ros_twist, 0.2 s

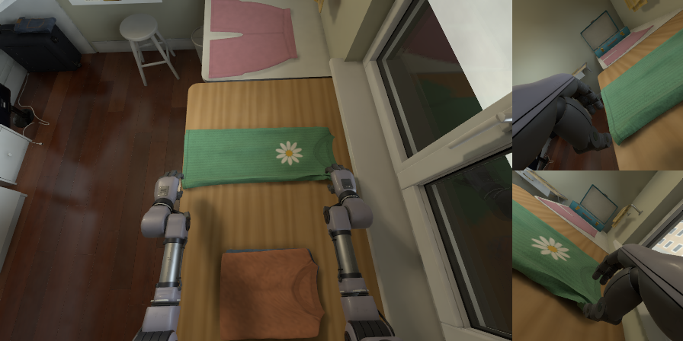R 493 -300 87, 37 0 -93, 93 1 37, 43, tips 15 18 124, 23 76 125, 5 76 125, -13 76 121, -34 76 109. L 489 283 88, 37 0 -93, -93 -1 -37, 43, tips 15 -18 125, 23 -75 125, 5 -76 125, -13 -76 122, -34 -76 109. Base. Camera 216 -2 921, 36 -1 -93, -4 -100 0

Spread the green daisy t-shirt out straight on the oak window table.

right_twist: {linear: {x: 0.000, y: 0.003, z: 0.012}, angular: {x: 0.00, y: 0.00, z: 0.00}}
right_gripper: {position: 0.043}
right_thumb: {thumb_x: 0.000, thumb_y: 0.000, thumb_z: 0.000}
right_index: {index_x: 0.000, index_y: 0.000, index_z: 0.000}
right_middle: {middle_x: 0.000, middle_y: 0.000, middle_z: 0.000}
right_ring: {ring_x: 0.000, ring_y: 0.000, ring_z: 0.000}
right_little: {little_x: 0.000, little_y: 0.000, little_z: 0.000}
left_twist: {linear: {x: 0.000, y: -0.001, z: 0.011}, angular: {x: 0.00, y: 0.00, z: 0.00}}
left_gripper: {position: 0.043}
left_thumb: {thumb_x: 0.000, thumb_y: 0.000, thumb_z: 0.000}
left_index: {index_x: 0.000, index_y: 0.000, index_z: 0.000}
left_middle: {middle_x: 0.000, middle_y: 0.000, middle_z: 0.000}
left_ring: {ring_x: 0.000, ring_y: 0.000, ring_z: 0.000}
left_little: {little_x: 0.000, little_y: 0.000, little_z: 0.000}
cmd_vel: {linear: {x: 0.000, y: 0.000}, angular: {z: 0.00}}
